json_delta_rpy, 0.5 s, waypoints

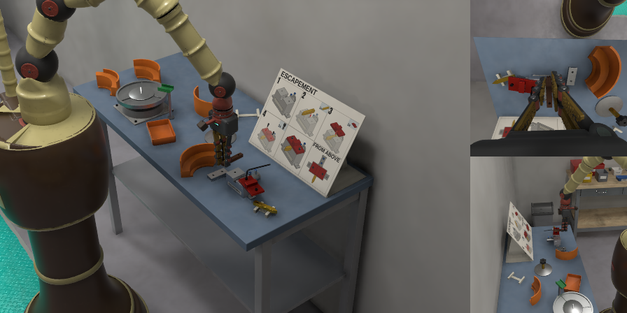R 490 -354 134, 1 1 -100, -16 99 0, 13. Base. Camera -356 -1878 1380, 41 71 -58, 86 -51 -1

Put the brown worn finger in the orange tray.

{"arm": {"position": {"x": -23.0, "y": 203.0, "z": 7.9}, "rotation": {"roll": -0.1, "pitch": 0.5, "yaw": 33.9}, "grip": 0.00}, "base": {"forward": 0.0, "left": -0.1, "turn_left": 0.0}}
